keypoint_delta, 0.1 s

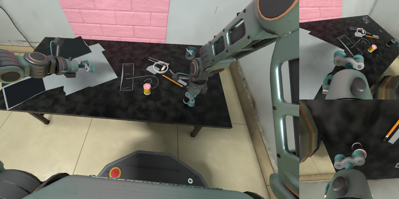R 188 547 360, 0 100 -6, 1 6 100, 0. L -264 441 466, 61 56 56, 68 -2 -73, 40. Camera 611, 0 84 55, 100 0 0

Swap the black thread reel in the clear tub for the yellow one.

R500504502500499493500500493 L500500500
